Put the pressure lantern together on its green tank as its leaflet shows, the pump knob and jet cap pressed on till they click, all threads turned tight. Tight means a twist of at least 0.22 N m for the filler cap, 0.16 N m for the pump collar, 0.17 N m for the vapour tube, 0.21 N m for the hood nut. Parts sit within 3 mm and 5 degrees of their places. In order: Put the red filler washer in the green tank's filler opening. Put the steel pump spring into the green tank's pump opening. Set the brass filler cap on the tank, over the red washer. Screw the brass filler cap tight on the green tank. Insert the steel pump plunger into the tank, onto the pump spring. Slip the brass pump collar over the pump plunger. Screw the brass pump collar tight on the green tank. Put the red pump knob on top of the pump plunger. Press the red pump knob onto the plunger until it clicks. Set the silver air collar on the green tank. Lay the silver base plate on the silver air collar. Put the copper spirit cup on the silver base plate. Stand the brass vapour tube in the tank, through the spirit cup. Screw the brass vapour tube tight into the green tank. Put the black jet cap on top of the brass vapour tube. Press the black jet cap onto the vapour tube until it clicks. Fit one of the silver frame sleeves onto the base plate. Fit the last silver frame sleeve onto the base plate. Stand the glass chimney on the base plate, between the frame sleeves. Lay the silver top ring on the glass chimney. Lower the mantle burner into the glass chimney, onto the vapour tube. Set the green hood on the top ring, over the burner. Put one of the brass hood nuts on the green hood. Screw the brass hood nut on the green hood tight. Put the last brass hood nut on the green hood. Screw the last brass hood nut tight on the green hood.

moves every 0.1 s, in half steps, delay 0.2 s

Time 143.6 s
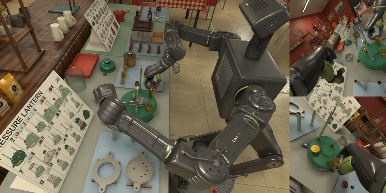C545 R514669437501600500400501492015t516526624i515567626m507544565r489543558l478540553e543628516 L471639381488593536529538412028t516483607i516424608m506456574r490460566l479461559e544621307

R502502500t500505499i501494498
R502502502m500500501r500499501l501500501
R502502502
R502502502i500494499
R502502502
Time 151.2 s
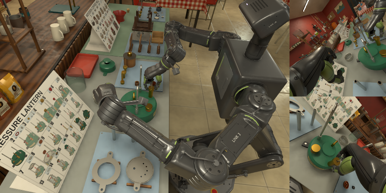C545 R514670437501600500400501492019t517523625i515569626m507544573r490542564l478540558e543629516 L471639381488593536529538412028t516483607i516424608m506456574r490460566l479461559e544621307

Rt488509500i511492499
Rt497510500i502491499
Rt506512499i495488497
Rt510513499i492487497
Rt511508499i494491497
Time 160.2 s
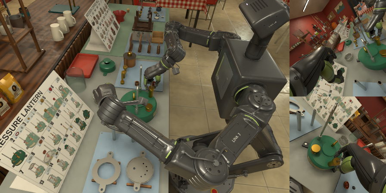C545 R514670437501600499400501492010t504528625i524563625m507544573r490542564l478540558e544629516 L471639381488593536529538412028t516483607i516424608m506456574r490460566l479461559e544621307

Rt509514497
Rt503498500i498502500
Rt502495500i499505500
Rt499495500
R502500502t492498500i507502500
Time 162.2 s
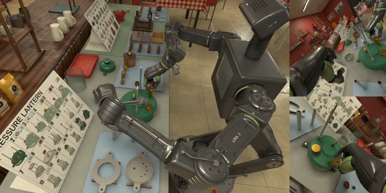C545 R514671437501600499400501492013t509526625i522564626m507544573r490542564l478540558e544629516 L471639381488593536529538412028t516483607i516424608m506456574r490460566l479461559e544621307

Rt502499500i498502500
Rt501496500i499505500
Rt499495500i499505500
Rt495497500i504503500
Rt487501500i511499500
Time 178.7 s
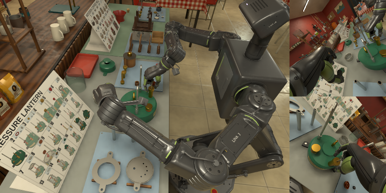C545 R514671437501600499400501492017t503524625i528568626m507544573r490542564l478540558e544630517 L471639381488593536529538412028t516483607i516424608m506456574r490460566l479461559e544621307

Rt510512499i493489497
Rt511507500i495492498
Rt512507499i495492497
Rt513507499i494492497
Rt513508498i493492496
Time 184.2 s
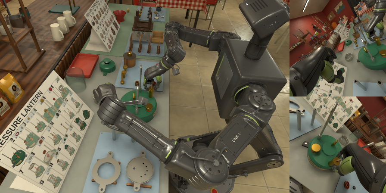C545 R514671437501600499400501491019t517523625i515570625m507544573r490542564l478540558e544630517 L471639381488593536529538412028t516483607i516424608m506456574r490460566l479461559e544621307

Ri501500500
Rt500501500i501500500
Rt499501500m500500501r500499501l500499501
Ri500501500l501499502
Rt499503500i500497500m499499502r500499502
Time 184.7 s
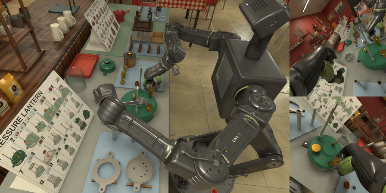C545 R514671437501600499400501492022t517521625i515571626m507544573r490542564l478540558e544630516 L471639381488593536529538412028t516483607i516424608m506456574r490460566l479461559e544621307

R502500502500500502500t499505500i500495500
R502500502502500502500t499505500i500494500
R502500504t500505500i500494500
Rt500503499i500497499
Rt500511497i501489497m500500498r500500498l500500498
Rt501519494i502482494m500500497r500500497
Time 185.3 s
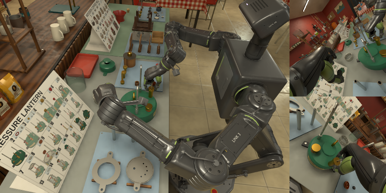C545 R514671437500600500400500492015t515525625i515568626m506543575r490540566l479539560e544630516 L471639381488593536529538412028t516483607i516424608m506456574r490460566l479461559e544621307

Rt501522493i503479493m500500497r500500497l501500497
Ri503479493m500500497r500500497
Rm500500497r500500497l501500497
Rm500500497r500500497
Rm500500497r500500497l500500498
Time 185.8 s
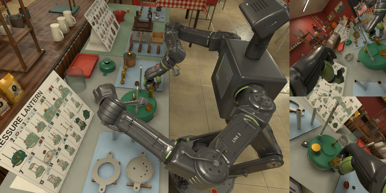C545 R514671438500600500400500492013t516527624i515566625m506543571r490540562l479539556e544630516 L471639381488593536529538412028t516483607i516424608m506456574r490460566l479461559e544621307

R502498502500504502500m500500497r500501497l500500498
R502498502500512502500
R500498502500518500500i504479493m500500497r500501498l500501498
R500498502500522500500
R500498502500522500500
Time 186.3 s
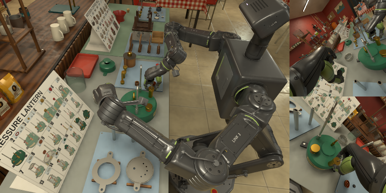C545 R514671437499600500400499497013t515527624i515566625m506543566r490541558l479539553e543630515 L471639381488593536529538412028t516483607i516424608m506456574r490460566l479461559e544621307

R500498502500520500500t504522494m500501498r500501499l500501499
R502498502500520500500e489488483
R502498502500522500500e488478481
R500498502500522500500t507523493r499501499l500501499e488474481
R500498502500520500500e489464483
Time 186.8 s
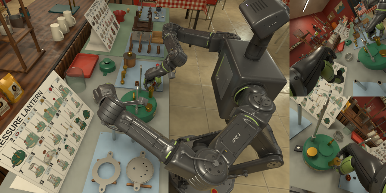C545 R514671437500600500402500517013t512527624i517565625m506544563r490542557l478541551e540629510 L471639381489593536529538412028t516483607i516424608m506456574r490460566l479461559e544621307

R502498504500520500500t510523493i501481493m500501500e491468483
R502498502500522500500e490470481
R502498502500518500500e493472483 Le502502500
R502498502500512500500t512523493r500501500
R502498502500510500500e497486490
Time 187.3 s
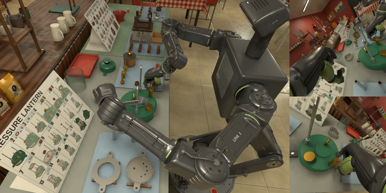C545 R514671437500600500407500536014t509526624i517565625m506545563r490543556l478542551e537621505 L471639381488593536529538412028t516483607i516424608m506456574r490460566l479461559e544620307

R502498502500508500500t514523493e497484492
R502498500500508500500e497486490
R500498498500508500500e497488488
R500498498500508500500t513523493i502482494e497490490
R500498498498508500500e497492492
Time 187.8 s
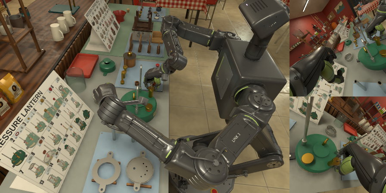C545 R514671438500600501410500543014t511526624i516565625m506545563r490543556l478542550e537617503 L471639382488593536529538412028t516483607i516424608m506456574r490460566l479461559e544621308

R500496498498508502500e497490490
R500498500500508502500
R500496500500508500500e498492494
R500496500500508500500e499484490
R500496500500510500500e499480486
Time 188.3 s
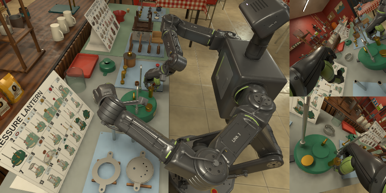C545 R514672438500600501413500549014t514526624i516565625m506545563r490543556l478542550e536614501 L471639381488593536529538412028t516483607i516424608m506456574r490460566l479461559e544621307

R502496500500516500500e497478484
R502496502498520500500e498472480
R502498504500522500500t500520493e498470478
R504498504500516500500e500474480
R504498506500508500500t495517495i503481494
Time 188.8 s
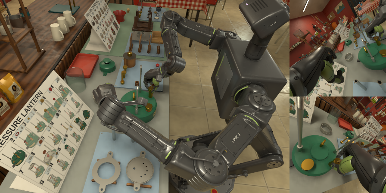C545 R513671437500600500420500560011t524529624i515565625m506545563r490543556l478542550e535608497 L471639381488593536529538412028t516483607i516424608m506456574r490460566l479461559e544621307

hold
Rt492514496i503480493
hold
R502498502500500500500t491515495
hold
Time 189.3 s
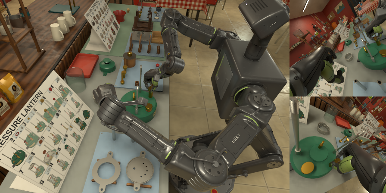C545 R513671437499600500424500565006t526533623i515563625m506545563r490543556l478542550e536605495 L471639381488593536529538412028t516483607i516424608m506456574r490460566l479461559e544621307

hold
Rt492515495
Rt493516494
Rt495513496i502487496
Rt498505499i501495499
Rt500499500i500501500
Rt500497500i500503500
Rt499495500i500504500
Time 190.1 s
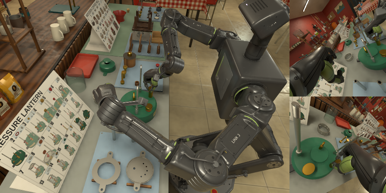C545 R512671436498600499424499565004t522533623i516560624m506545563r490543556l478542550e536605494 L471639381488593536529538412028t516483607i516424608m506456574r490460566l479461559e544621307

Rt495488500i499511500m500500503r500500503l500499501
Rt491487500i499513500m500498507r500498506l501498505
Rt490488500i499509500m500500506r500499504l500498504
Rt495496501i500503501m500499508r500498505l501499505
Rt499501501m500499507l501499504
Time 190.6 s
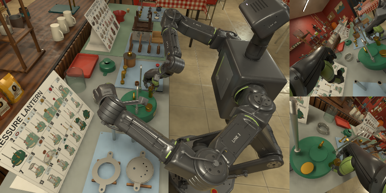C545 R513671437499600500424500565022t519521624i515572625m506545566r490542559l478541552e536605495 L471639381488593536529538412028t516483607i516424608m506456574r490460566l479461559e544621307

Rm500499507r500498503l501499504
Rm500500505r500500502l500500502
Rr500500502l500500501
Rl500500501
hold
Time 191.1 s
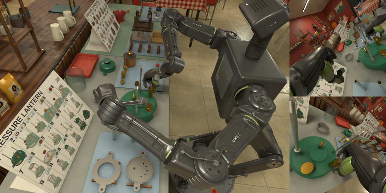C545 R513671437499600500424500565026t515519625i515575626m506544576r490540565l479539559e536605495 L471639381488593536529538412028t516483607i516424608m506456574r490460566l479461559e544621307

hold
R506500503502484498500m500499499
R508500505502470498500
R508500505502466500500
R506498503500466500500m500500499
R504498502500466500500m500500499
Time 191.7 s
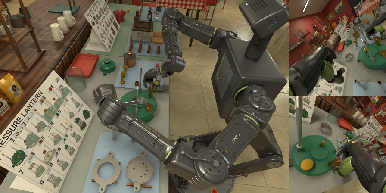C545 R513671437500600500417500555025t515519625i515575626m506543576r490540566l479539560e536605497 L471639381488593536529538412028t516483607i516424608m506456574r490460566l479461559e544621307

R502498502500466500500
R504498504500466500500m500500499e514496529
R504498504500466502500
R504498502500468502500
R504498502500468500500
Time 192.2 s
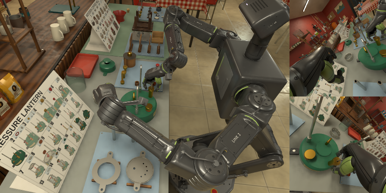C545 R514672438501600501403500525025t515519625i515575626m506543575r490540566l479539560e540604505 L471639381488593536529538412028t516483607i516424608m506456574r490460566l479461559e544621307

R504498502500468500500
R504498504500470500500
R502498504500480500500
hold
hold
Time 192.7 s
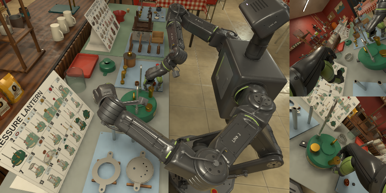C545 R515671438500600502400500495025t515519625i515575626m506543574r490540566l479539560e544605513 L471639381488593536529538412028t516483607i516424608m506456574r490460566l479461559e544621307

R502498500498500498500
hold
R502498502500500500500
hold
hold
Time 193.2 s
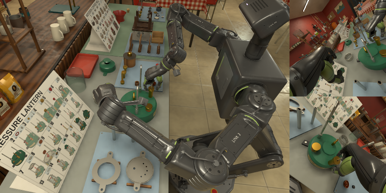C545 R515671438500600501400501491025t515519625i515575626m506543574r490540566l479539560e545605515 L471639381488593536529538412028t516483607i516424608m506456574r490460566l479461559e544621307

R498498500498500502500t500507500i499494500e502494500
R496498500t500513500i500488500
R498496500498500500500t500509500i500490500
Rt501507498i501492498m500500499r500500499l500500499
Rt502517494i503484494m500500497r500500497l501500498
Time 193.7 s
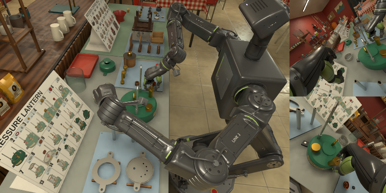C545 R514671438499600501400500491016t515525625i515569626m506543574r490540566l479539560e545604515 L471639381488593536529538412028t516483607i516424608m506456574r490460566l479461559e544621307

Rt503527490i504475490m500500497l501500497
Rt503528490i504475490m500500497r500500497
Rt503528490i504474490m500500497r500500497l501500497
Rm500500497r500500497
Rm500500497r500500497l501501498
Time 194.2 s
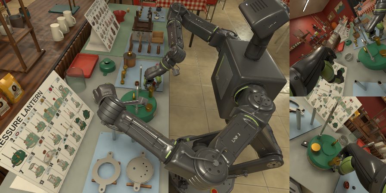C545 R514671438500600500400500491013t515527624i515566625m506543571r490540563l479539557e545605515 L471639381488593536529538412028t516483607i516424608m506456574r490460566l479461559e544621307

Rm500500497r500501497l500500498
hold
Rm500500497r500501498l500501498
hold
R500496500500506500500
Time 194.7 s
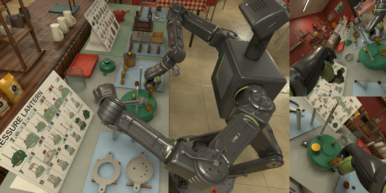C545 R514671438500600500400500491013t515527624i515566625m507543566r490541558l479539553e545605515 L471639381488593536529538412028t516483607i516424608m506456574r490460566l479461559e544621307

R500496500500518500500m500501498r500501499l500501499
R500496500500524502500
R500498502500526502500
R500496502500526500500m500501500r499501499l500501499
R500496502500526500500
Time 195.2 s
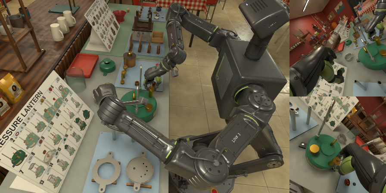C545 R514671438500600500400500500013t514527624i515566625m507544563r490542557l479541552e543605512 L471639381488593536529538412028t516483607i516424608m506456574r490460566l479461559e544621307

R500498502500526500500
R500496504500528500500t509528490i504475491
R500496504500524500500
R502498502500516500500t512529490i504476491
R502496502500510500500
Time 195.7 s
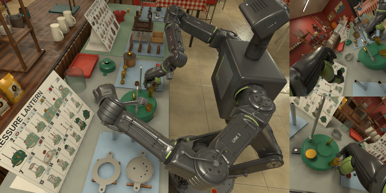C545 R514671437500600500404500526013t509527624i515565625m507545563r490543556l478542551e540605506 L471639381488593536529538412028t516483607i516424608m506456574r490460566l479461559e544621307

R500496498500508500500
R500496498500508500500
R500496498500508502500t512529490i504477491e497492488
R500496498500514502500
R500496498500520500500t514529490
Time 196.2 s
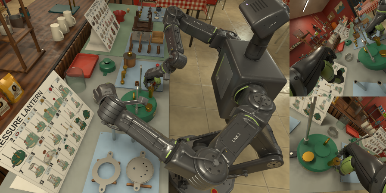C545 R514672438500600500407500537013t509527624i515564625m507545563r490543556l478542551e539605503 L471639382488593536529538412028t516483607i516424608m506456574r490460566l479461559e544621308

R500496498500520500500
R500496496498516502500
R498496496498512502500
R497496494498508500500t516528490i504478492
R497496494500508500500
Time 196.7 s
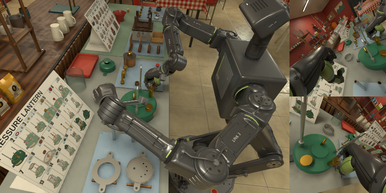C545 R514672438500600501413500550012t509528624i515564625m507545563r490543556l478542551e537605499 L471639382488593536529538412028t516483607i516424608m506456574r490460566l479461559e544621307

R497496494500510500500
R497496494498510502500t517529489
R497496494498508502500e499492488
R497496492498508500500
R495496492498510500500t518529489e499488486
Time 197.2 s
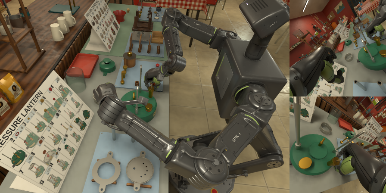C545 R514672439500600501417500556012t509528624i516564625m507545563r490543556l478542551e536605497 L471639382488593536529538412028t516483607i516424608m506456574r490460566l479461559e544621308

R496496494498510502500e499486484
R502498500500498500500t520529489e500504504
hold
hold
hold
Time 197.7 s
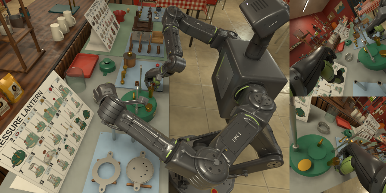C545 R515672439500600501420500560011t511529624i516563625m507545563r490543556l478542551e537603496 L471639382488593536529538412028t516483607i516424608m506456574r490460566l479461559e544621308

hold
R500498498500500500500
hold
hold
hold
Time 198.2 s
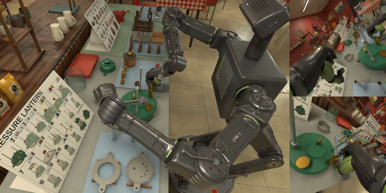C545 R516672440501600502420500560009t516530624i516562624m507545563r490543556l478542551e537604497 L471639382488593536529538412028t516483607i516424608m506456574r490460566l479461559e544621308

Rt510521492i502484494
R496498494t504508498i500494498
Rt500499500i500501500
Rt501497500i501503500
Rt502496500i501505500
Rt503492500i500510500m500499505r500498503l500499501
Rt502492500i499510501m500498507r500498506l501498505
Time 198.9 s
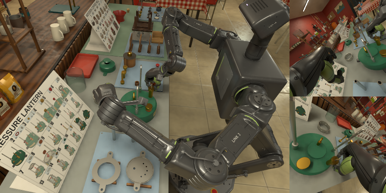C545 R515672439501600502420500560015t514526624i516565625m507545563r490543556l478542551e537604497 L471639381488593536529538412028t516483607i516424608m506456574r490460566l479461559e544621308

Ri499505501m500498508r500498506l500498504
Rt499499500m500500506r500500502l501499506
Rr500500502
Rm500501502r500500502l501499504
Rl500500502
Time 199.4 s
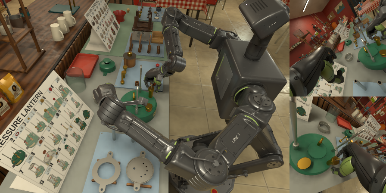C545 R515672439501600501420500560026t516518624i515574626m507543572r490540562l478540557e537604497 L471639381488593536529538412028t516483607i516424608m506456574r490460566l479461559e544621307

Rr500500502l500500501
R502498502500498500500r500500502
R498498498498486502500
R495496492498472502500r500500501
R496496494498464500500
R498496498498462500500
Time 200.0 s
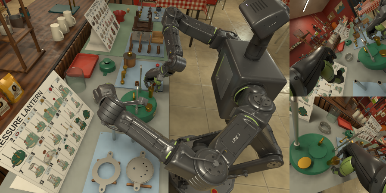C545 R514672439501600501417500556026t515519624i515574626m507544574r490540565l478539560e537604498 L471639381488593536529538412028t516483607i516424608m506456574r490460566l479461559e544621307

R500498500498462500500
R502498500498462500500
R502498498498462502500e517498533
R500498498498462502500
R500496500500464500500
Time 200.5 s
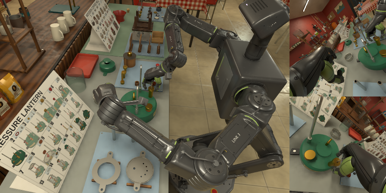C545 R513671437501600500403501524026t515519624i515574626m507544574r490540566l479539560e540604506 L471639381488593536529538412028t516483607i516424608m506456574r490460566l479461559e544621307

R500496500500468500500
R502498500498478500500
hold
R502498502
R502498502500500500500
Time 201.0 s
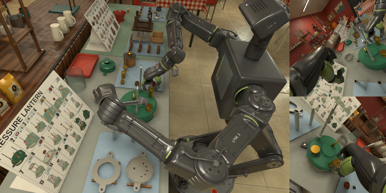C545 R513671437500600499400500493025t515519624i515574626m507544574r490540566l479539560e544605514 L471639381488593536529538412028t516483607i516424608m506456574r490460566l479461559e544621307

hold
hold
R504498504t500510501i500489500
R508498505500498500500t500511501i500487500
R506498505t500511500i500493499
Rt500505498i501493498
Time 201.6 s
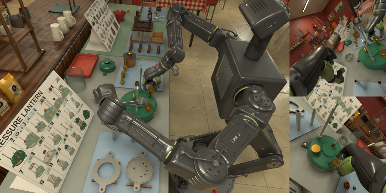C545 R513671437500600499400500492018t515523625i515569626m507544574r490540566l479539560e545605514 L471639381488593536529538412028t516483607i516424608m506456574r490460566l479461559e544621307

Rt501517494i504480493m500500498r500500498l500500498
Rt502529489i506468487m500500497r500500497l501500497
Rt503534486i506466484m500500497r500500497
Rm500500497r500500497l501501497
Rm500500497r500500497
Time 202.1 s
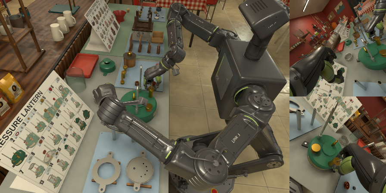C545 R514671437500600499400500491014t516526624i515565625m507544572r490540564l479539558e545605515 L471639381488593536529538412028t516483607i516424608m506456574r490460566l479461559e544621307

Rm500500497l500500498
Ri507466484m500500497r500501497l500500498
hold
R502498502500502502500m500500497r500501497l500501498
R502498502500512502500
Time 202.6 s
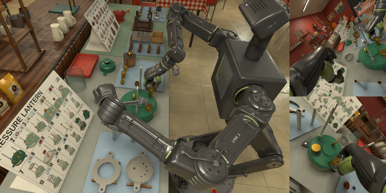C545 R514671437500600499400500491013t516527624i515565625m507544567r490541559l479540554e545605515 L471639381488593536529538412028t516483607i516424608m506456574r490460566l479461559e544621307

R502498502500520500500t502533487m500500497r500501498l500501498
R502498502500524500500e488490475
R500498504500526500500i506467485m500501499r500501499l500501499
R500498504500526500500
R500498504500526500500
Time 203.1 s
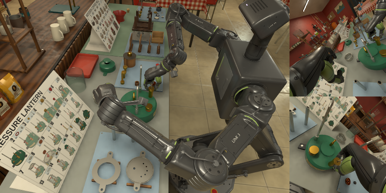C545 R514671437500600499400500504013t513527624i515565625m507544563r490542556l478541551e543604511 L471639381488593536529538412028t516483607i516424608m506456574r490460566l479461559e544621307

R500498504500528500500t508533487r499501500
R500498504502526500500
R502498504502518500500t511534487
R502498504500512500500
R502498504500510500500t514534487
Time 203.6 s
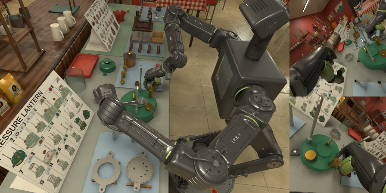C545 R514671437500600500404500529013t509527624i518564625m507545563r490543556l478542551e540604505 L471639381488593536529538412028t516483607i516424608m506456574r490460566l479461559e544621307

R502498504500510500500
R502498504500510500500
R502498504500510500500t516533487i503469486
R502498502500498500500
hold
